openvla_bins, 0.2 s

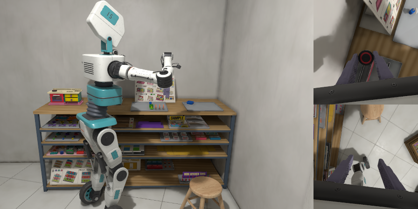R 66 -68 1531, -3 97 26, 16 26 -95, 70. L -364 -285 2280, 23 89 38, 48 24 -84, 42. Base. Camera 565, 2 -97 -26

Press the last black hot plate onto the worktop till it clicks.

128 128 128 128 128 128 140 90 131 131 128 128 128 65 128 128 128
